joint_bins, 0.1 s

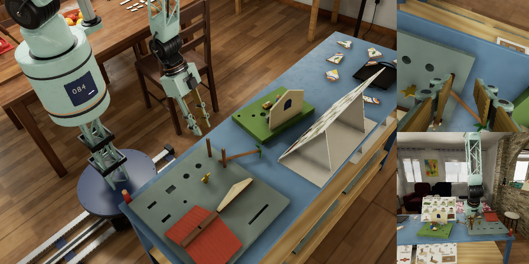R joints -25 53 136 18 -30 -3, 621 213 135, 36 -1 -93, -16 98 -7, 42. Torso joints 355. Camera 1349 -369 1064, -55 43 -72, 70 71 -11

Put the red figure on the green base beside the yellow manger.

138 128 132 115 126 125 62 128
